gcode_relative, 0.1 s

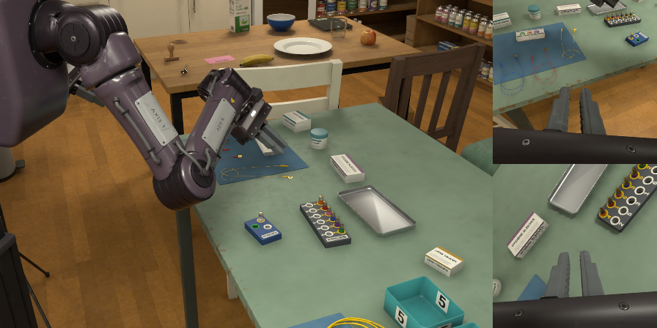R 405 -482 130, 14 -70 -70, -92 18 -35, 12. L 379 -36 217, 20 -84 -51, -98 -20 -5, 12. Camera -760 -753 731, 84 26 -48, 28 -96 -2

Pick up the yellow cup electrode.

T1 G91 G1 X11.2 Y6.4 Z-6.3 A-0.7 B3.1 C2.3 S11.5
T2 G91 G1 X-1.5 Y-2.6 Z-1.5 A1.0 B0.6 C1.3 S11.5
